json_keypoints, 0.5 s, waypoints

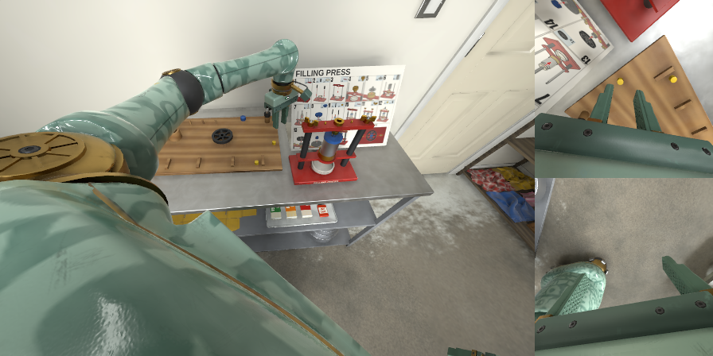R 351 -449 722, 0 0 -100, 0 -100 0, 110. L 574 362 940, -1 -1 -100, -99 14 1, 32. Base. Head 40 55. Camera 124 46 1358, 44 37 -82, 64 -77 0
{"right": {"points": [351.9, -449.0, 841.7, 351.3, -383.8, 721.8, 351.4, -513.8, 721.7]}, "left": {"points": [574.9, 363.1, 1060.0, 548.3, 365.8, 940.2, 599.3, 358.6, 939.7]}, "base": [0.0, 0.0, 0.000], "head": [0.695, 0.954]}

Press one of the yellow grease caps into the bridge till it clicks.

{"right": {"points": [351.9, -448.9, 841.8, 351.3, -383.7, 721.9, 351.4, -513.7, 721.7]}, "left": {"points": [580.6, 387.8, 985.5, 555.5, 379.9, 865.6, 604.7, 395.1, 865.4]}, "base": [-0.1, 0.0, 0.000]}
